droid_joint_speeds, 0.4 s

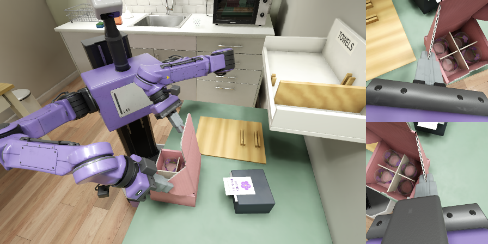R joints 115 44 78 84 -30 -78 -21, 594 -118 955, 20 58 -79, 97 -22 9, 2. L joints 111 24 98 118 26 138 46, 435 39 951, 58 18 -79, 18 -98 -8, 2. Torso joints 558. Base. Camera 838 -204 1418, -62 39 -68, 58 82 -6

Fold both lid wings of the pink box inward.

[0.27, 0.11, -0.22, 0.46, -0.47, 0.37, 0.93, 1.00, 0.12, -0.37, -0.18, -0.45, -0.08, 0.31, 0.36, 1.00, 0.000, 0.000, 0.000, 0.000]
